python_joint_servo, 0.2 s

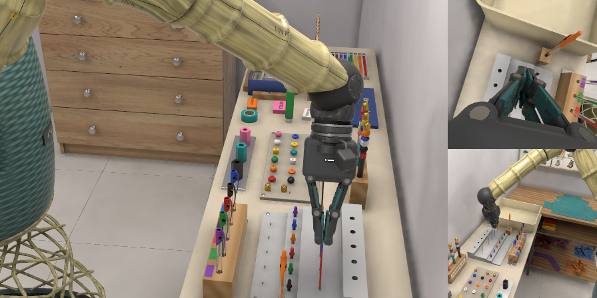R joints 143 23 22 103 -61 -71 139, 732 -313 123, -5 -42 -91, -99 12 0, 1. Torso joints 463. Camera 598 -1084 744, -3 85 -52, 100 3 0
arm.servo_j([2.492, 0.400, 0.392, 1.801, -1.058, -1.237, 2.428])
arm.gripper.move(0.001)
torso.move(0.463)

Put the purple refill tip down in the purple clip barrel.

arm.servo_j([2.542, 0.413, 0.411, 1.783, -1.030, -1.300, 2.388])
arm.gripper.move(0.000)
